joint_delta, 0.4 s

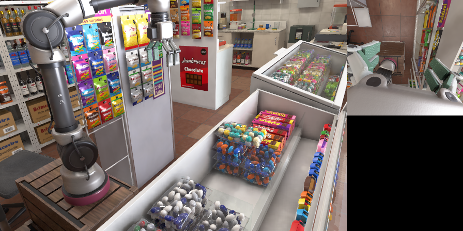R joints 20 -7 88 1 98 -5, 573 -267 1323, 1 1 -100, -27 -96 -1, 112. Camera -135 -838 1520, 73 55 -42, 58 -81 -6

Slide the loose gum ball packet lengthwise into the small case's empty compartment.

R656563460491477584500
